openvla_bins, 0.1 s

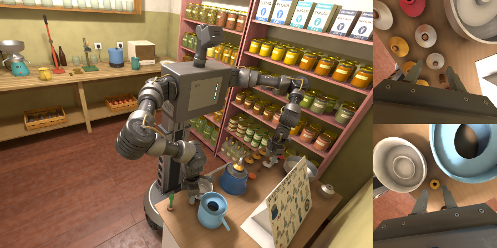R 22 338 896, -1 82 57, 19 56 -81, 35. L 500 207 1159, -11 83 55, 6 56 -83, 59. Base. Camera 1685, 11 -83 -55

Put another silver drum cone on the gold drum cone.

128 128 128 128 128 128 81 128 128 128 128 128 128 138 128 128 128
